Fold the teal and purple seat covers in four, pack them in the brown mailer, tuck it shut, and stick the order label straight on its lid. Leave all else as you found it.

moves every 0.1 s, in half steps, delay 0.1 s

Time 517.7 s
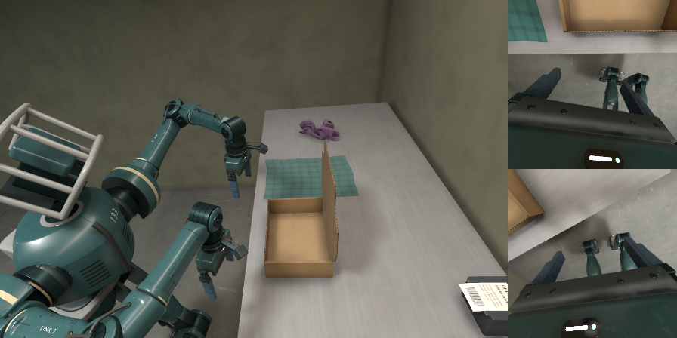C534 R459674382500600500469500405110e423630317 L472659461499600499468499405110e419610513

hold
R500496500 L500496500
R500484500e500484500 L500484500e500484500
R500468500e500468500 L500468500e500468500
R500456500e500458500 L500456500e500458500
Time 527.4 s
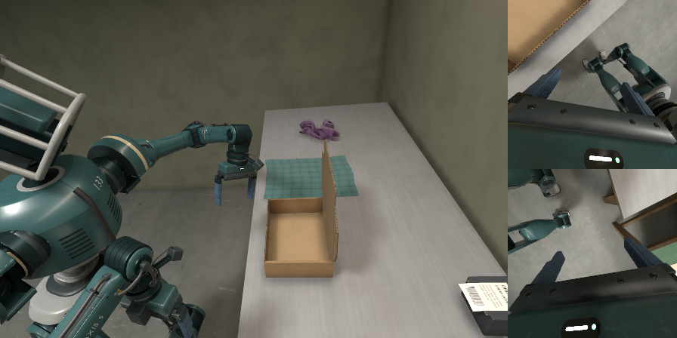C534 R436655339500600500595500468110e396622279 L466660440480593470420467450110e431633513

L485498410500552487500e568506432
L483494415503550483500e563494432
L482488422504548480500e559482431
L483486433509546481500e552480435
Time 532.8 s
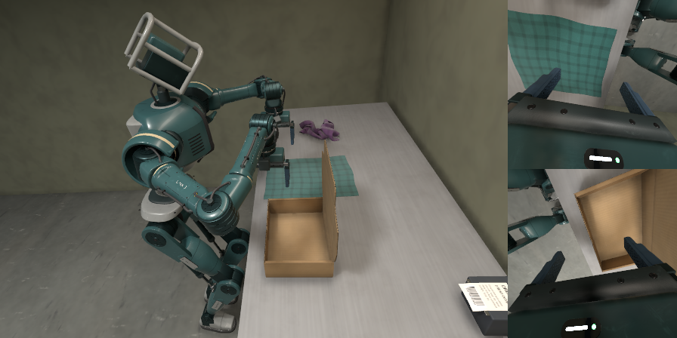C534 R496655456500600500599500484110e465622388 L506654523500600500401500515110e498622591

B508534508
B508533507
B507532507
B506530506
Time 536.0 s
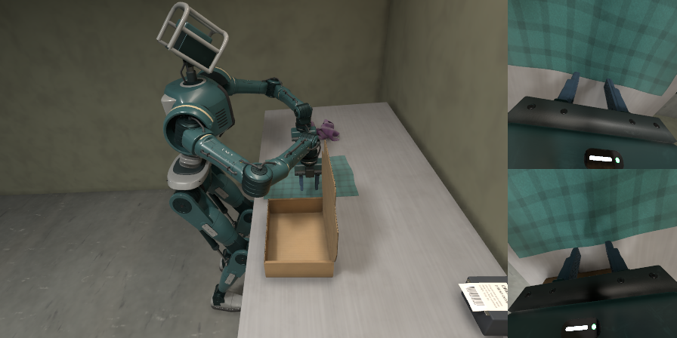C534 R534698498500600500600500494046e487637439 L538699565500600500400500506046e509638634

R500524500 L500524500
hold
hold
hold
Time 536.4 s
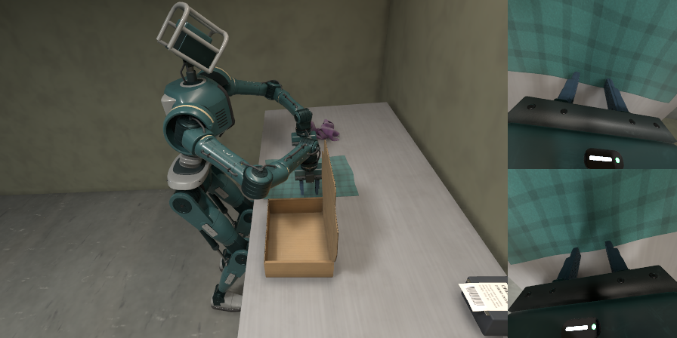C534 R534703498500600500600500494046e487640439 L538703565500600500400500506046e508641633

hold
R500500500
R500502500 L500502500
R500506500 L500504500
R500508500 L500508500
R500508500 L500510500
R500508500 L500510500
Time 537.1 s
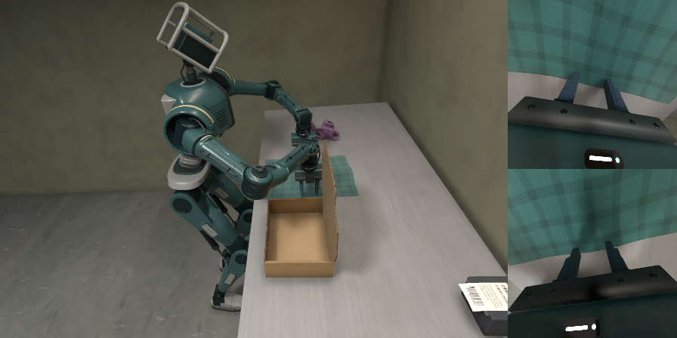C534 R534704498500600500600500494046e487640440 L538704565500600500400500506046e508641633

R500508500 L500508500
R500508500 L500508500
R500508500 L500508500
R500508500 L500508500
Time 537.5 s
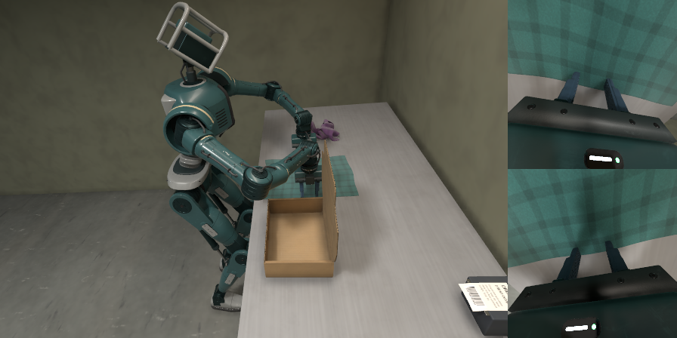C534 R534706498500600500600500494046e487641440 L538706565500600500400500506046e508642633

R500510500 L500508500
R500510500 L500510500
R500510500
R500512500
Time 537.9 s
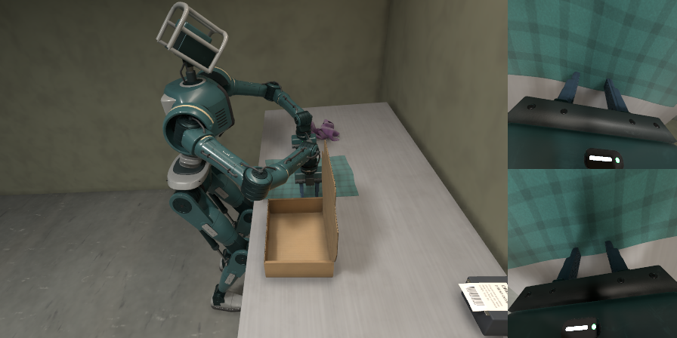C534 R534707498500600500600500494046e487642440 L538706565500600500400500506046e508642633

R500512500500500500497
R500512500500500500496
R500512500500500500490
R500512500500500500503
hold
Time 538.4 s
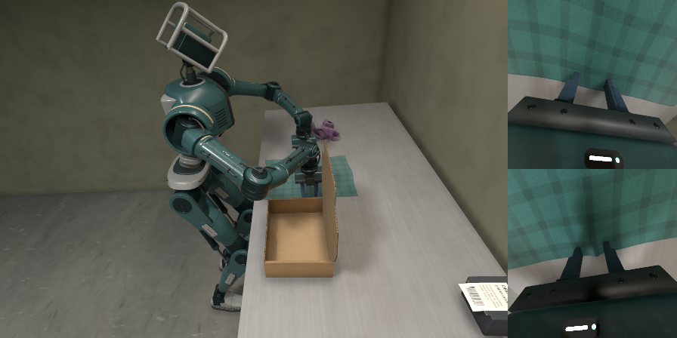C534 R534707498500600500600500494037e487642440 L538706565500600500400500506046e508643632

hold
hold
hold
R497512499500500500490 L500510500500500500490
R497512499500500500490 L500510500500500500490
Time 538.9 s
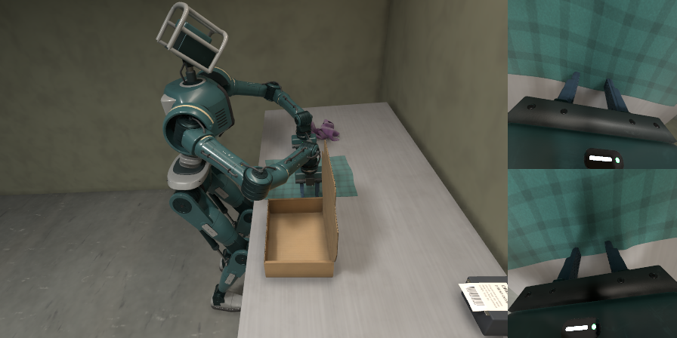C534 R534707498500600500600500494041e487642440 L538706565500600500400500506042e508643632

R499512498500500500490 L500510500500500500490
R501512497500500500490 L501510502500500500490
R501512497500500500490 L501510502500500500490
R499512498498500501490 L501510502502500499490
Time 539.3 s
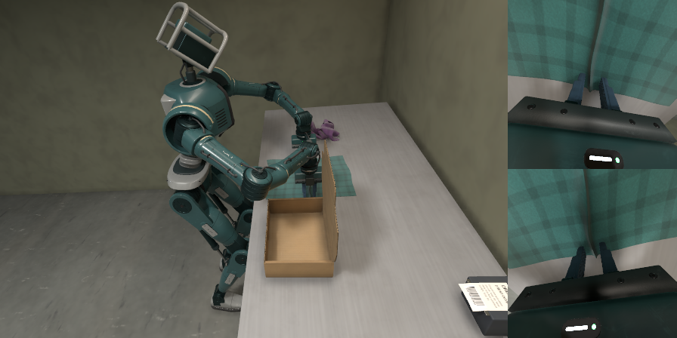C534 R534707498500600501600500494022e487642440 L538706565500600500400500506023e508643632

R499512498498500501490 L501510502502500499490
R499512498500500500492 L500510500500500500491
R499512498500500500494 L501510502500498500493
hold
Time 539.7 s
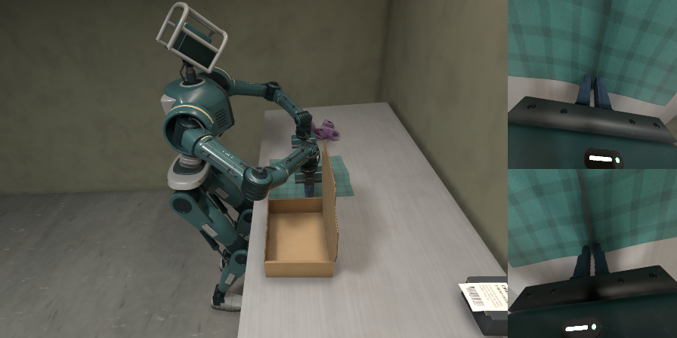C534 R534707498501600500600499495006e487642440 L538706565500600500400500506006e508643632

R499512498 L501510502500500500500
hold
hold
hold
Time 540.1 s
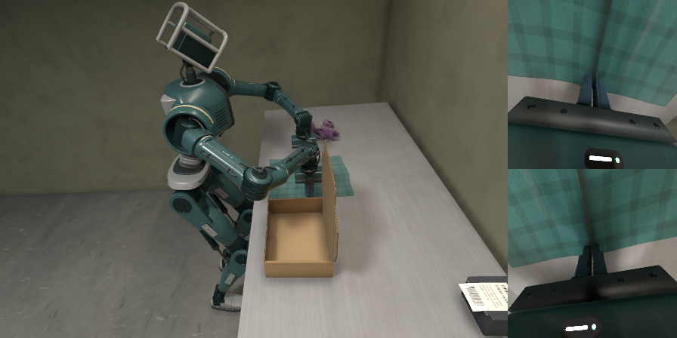C534 R534707498501600500600499495005e487642440 L538706565500600500400500506005e508643632

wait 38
R499488498 L500486500
R500460500 L500458500
R501428502500502500495 L501428497500500500495
R499410503 L499412498
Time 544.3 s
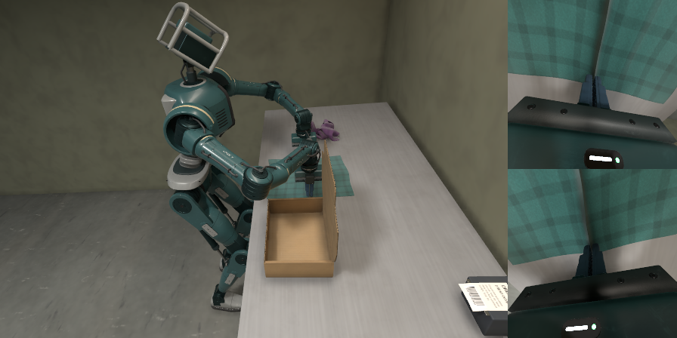C534 R534703498500600500600500494003e487640440 L538702564500600500400500506004e509641633

R501406502 L501408497
R501408502 L503408497
R501406502500502500500 L505406496500502500500
R500408500499506498500 L510408493499504498500
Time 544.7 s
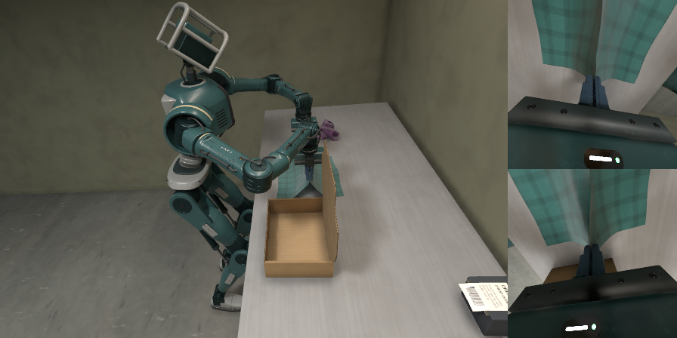C534 R534683499500600500600500494002e489633438 L538682564500600500400500506002e511633633

R498410495499512494500e504456494 L526412486499512494500e514450483
R496420491498520490500e497458488 L539420480500520491500
R496434486497526488500 L549434473499524487500
R496450486496528486500 L556450473497528484500
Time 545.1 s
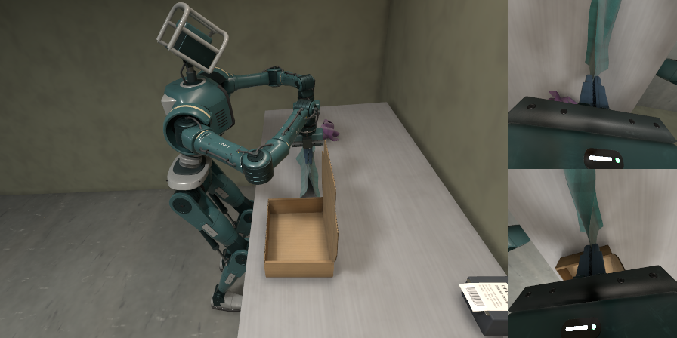C534 R534663498505600499599495485002e489624437 L543663561504600500401504515002e514623630

R496466486496528486500 L556468473495528485500
R495480489496528486500e490476487 L554482469495528485500
R496492491493528485500e491474489 L555492466495528485500
R496500491494526487500e497484497 L552500465493528485500
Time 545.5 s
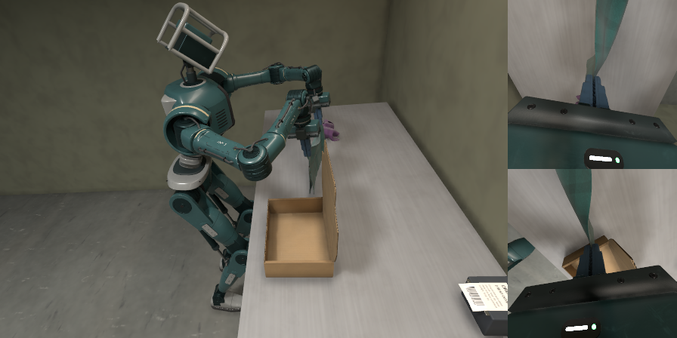C534 R533655495515599494592484464002e488619435 L555655555514599494408515535002e516618623

R497504493494526487500e500496500 L552506465492528486500
R498506495492528486500e504494505 L551508463492528486500
R498508496490528487500e509486511 L551508462492528486500
R499506498491528489500e509474511 L550508460492528486500
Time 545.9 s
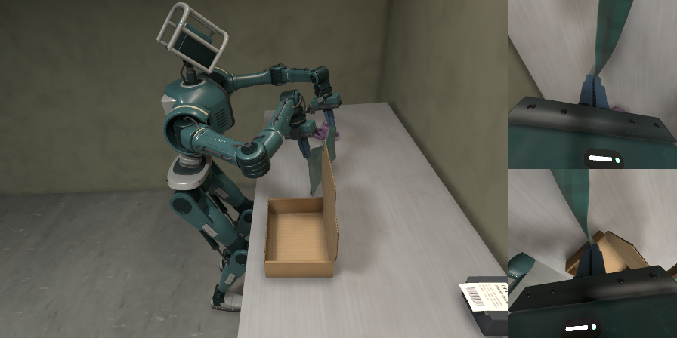C534 R532656493523596485581473448002e487616434 L567655547522596485419527552002e517619618

R500508500491528489500e510470513 L547510459490528487500
R502510499491528489500e514470520 L546512457488528488500
R503510501489526490500e517472523 L545514458489528490500
R503510501490524492500e518476525 L540512462491526491500
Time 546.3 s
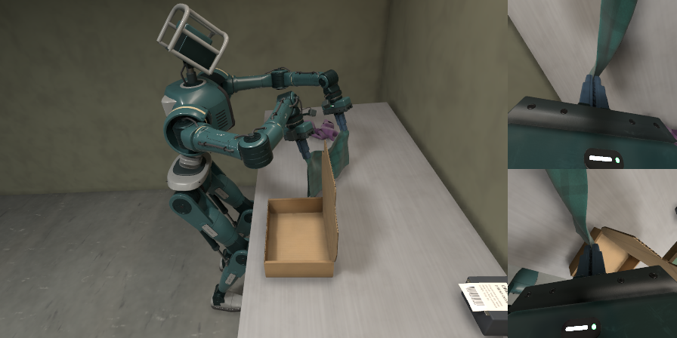C534 R532657493526592472565461434002e490610438 L578657538526592473435538566002e518622611

R503510501492520493500e514480522 L532510468492520493500
R501506502495514494500e510486517 L522508477493514494500
R501502502497508497500 L511504486
hold
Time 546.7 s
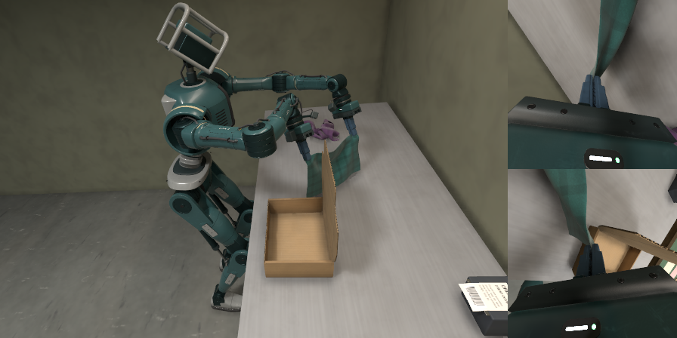C534 R533659493527589462552454428002e493606443 L585659531526589463448545572002e519623604

L500500500499500498500
hold
hold
hold
